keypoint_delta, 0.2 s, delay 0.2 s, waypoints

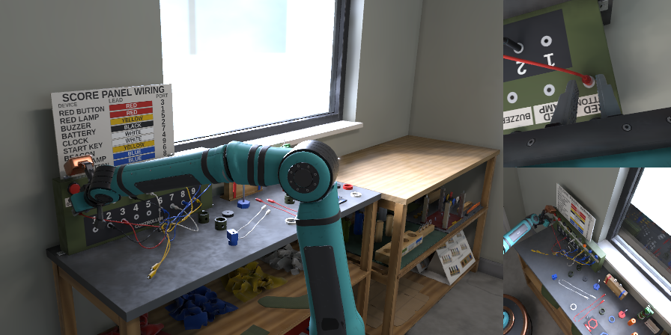R -511 507 1255, -59 57 57, -70 0 -72, 25. Camera 1508, 0 28 96, 100 -1 0

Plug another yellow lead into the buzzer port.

R581467472466526443493526425
